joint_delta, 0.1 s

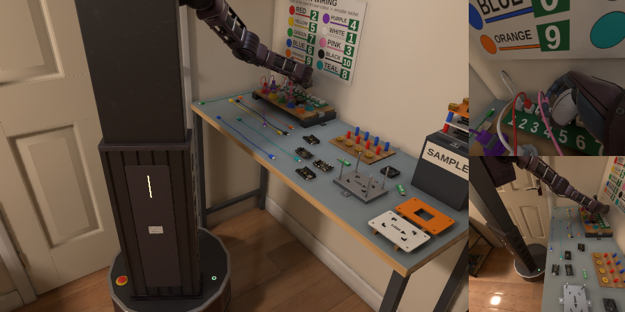R joints 40 25 105 46 16 -62 -39, 451 -564 884, 66 37 -65, 50 -87 1, 2, tips 14 29 90, 16 49 92, 6 38 53, -8 36 47, -18 35 42. Torso joints 806. Base. Camera -1053 -221 1446, 85 -4 -53, -4 -100 1

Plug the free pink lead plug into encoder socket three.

R500499500502500500500498t502508496i501491494m500500499r500500499l500501500 B500500500
